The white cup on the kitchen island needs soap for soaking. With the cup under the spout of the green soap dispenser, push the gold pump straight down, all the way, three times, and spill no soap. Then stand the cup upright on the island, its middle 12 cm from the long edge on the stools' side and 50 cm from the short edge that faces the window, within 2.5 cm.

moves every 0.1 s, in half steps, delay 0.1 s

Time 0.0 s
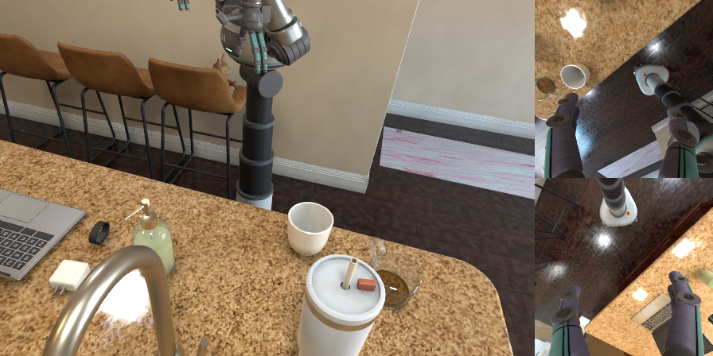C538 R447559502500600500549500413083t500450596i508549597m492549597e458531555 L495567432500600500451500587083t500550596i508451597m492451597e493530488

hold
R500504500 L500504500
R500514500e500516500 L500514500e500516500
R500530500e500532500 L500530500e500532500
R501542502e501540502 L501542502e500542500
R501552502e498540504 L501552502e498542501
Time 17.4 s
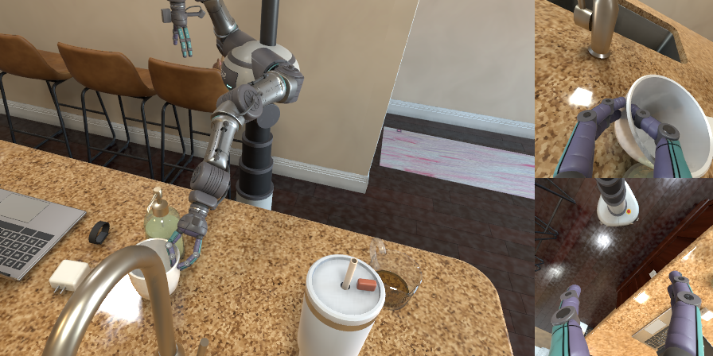C538 R447588502500600500549500413083t500450596i508549597m492549597e458559555 L467641364473556421405473513002t500509595i508497596m492493597e490603450

Lt500506500i500491501m500492500
Lt500511500i500488501m500491500
Lt500508501i500490501
L500496500t500503500
L501482502
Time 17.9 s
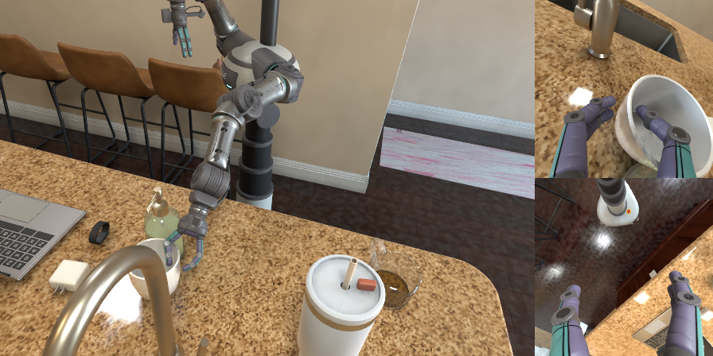C538 R447588502500600500549500413083t500450596i508549597m492549597e458559555 L467641364474556421405473513022t500518596i508486596m492485596e490603450

L500462503t500499500i500498500
L498438504495502496500
L496424505490504492500
L494424509485508489500
L492428513478510486500
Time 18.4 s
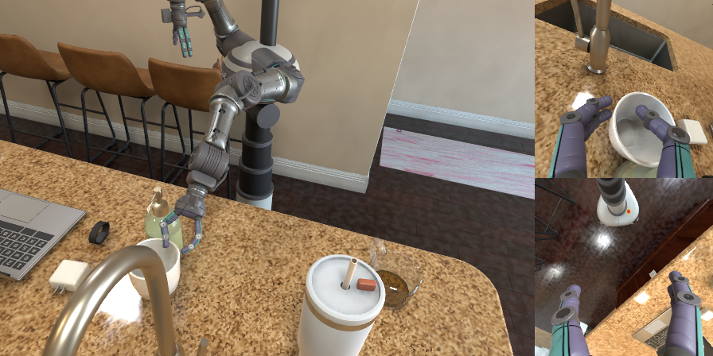C538 R447588502500600500549500413083t500450596i508549597m492549597e458559555 L467627364474553419404477516022t500517595i508483596m492484596e489595452

L490432514474512484500
L489436515474512484500
L481442528475512486500
L468450545479510488500
L457466557487508492500e528454519
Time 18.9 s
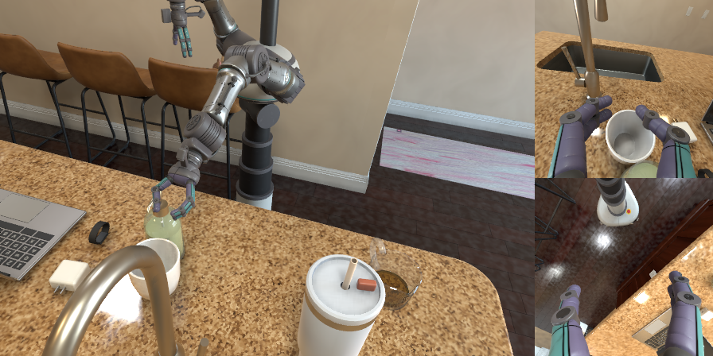C538 R447588502500600500549500413083t500450596i508549597m492549597e458559555 L463610370471537412405496529022t500517595i508483596m492484596e493580457

L457484557494504495500e509468523
L466496546
L477500531
L489500515
hold
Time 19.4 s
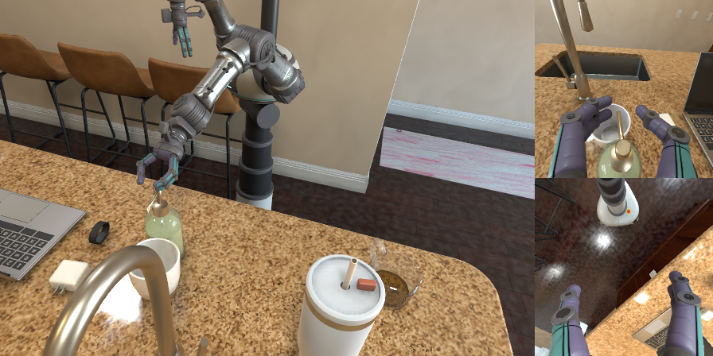C538 R447588502500600500549500413083t500450596i508549597m492549597e458559555 L454607382470534411405501532022t500517595i508483596m492484596e496572462

L501500502
hold
hold
L495504511
L492508523
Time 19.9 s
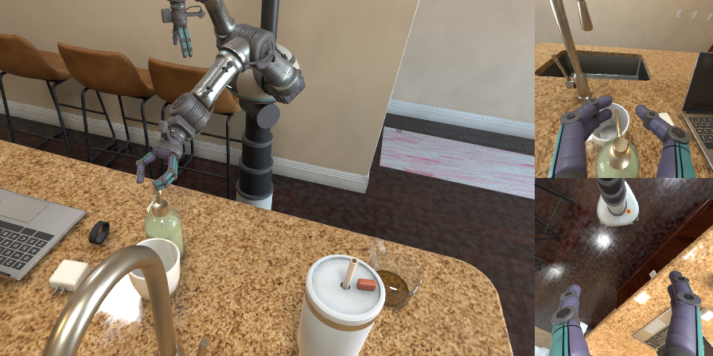C538 R447588502500600500549500413083t500450596i508549597m492549597e458559555 L453607382470535411405500532022t500517595i508483596m492484596e496571463

L491510529
L491512526
L495518513
L498522504
L500524500
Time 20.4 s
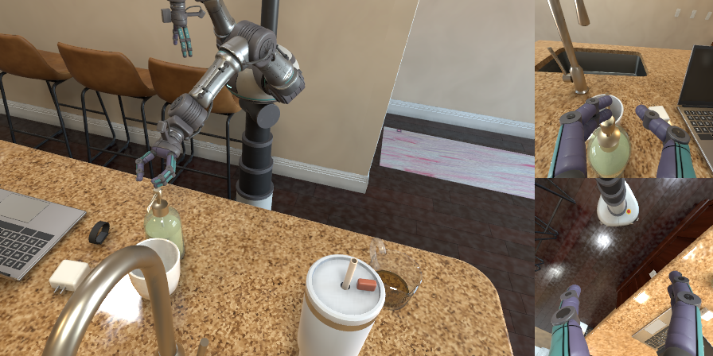C538 R447588502500600500549500413083t500450596i508549597m492549597e458559555 L451611388470534411405501532022t500517595i508483596m492484596e496570463

L502524499
L502524499
L502522499m500499501
L500518500
hold
